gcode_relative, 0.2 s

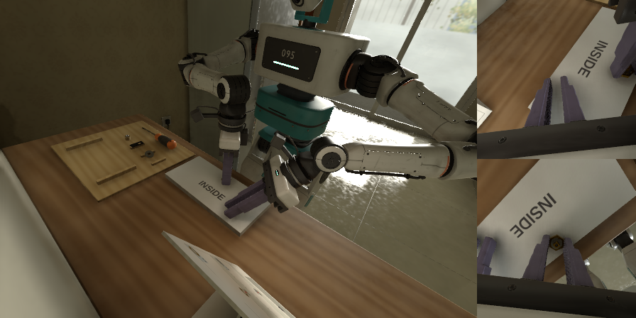R 429 71 32, -2 -1 -100, -69 -73 2, 25. L 502 172 34, 51 -48 -71, -69 -73 0, 16. Base. Camera 773 419 438, -61 -55 -57, -72 68 11

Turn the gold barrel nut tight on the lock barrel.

T1 G91 G1 X0.0 Y0.0 Z0.0 A0.0 B0.0 C0.0 S35.1
